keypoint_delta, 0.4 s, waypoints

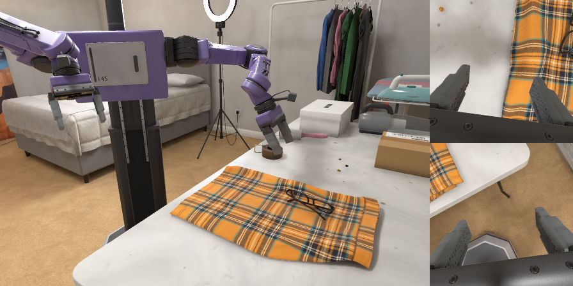R -356 184 700, 30 87 -38, -80 1 -61, 92. L 214 311 826, 42 89 -18, -57 10 -82, 86. Camera 444, -1 34 94, 100 2 0

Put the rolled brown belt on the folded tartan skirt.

R500500500500500500500499500 L491524635504497489483511521
